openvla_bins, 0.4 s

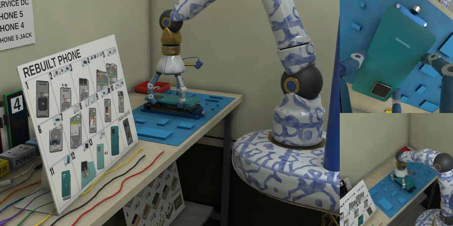R 2 -44 1517, -1 95 30, -43 27 -86, 101, tips 0 -66 146, 47 28 147, -47 28 147. Base. Camera 477, 0 -95 -31

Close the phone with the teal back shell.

128 128 129 129 128 128 153 128 128 128 128 128 128 128 128 128 128 128 128
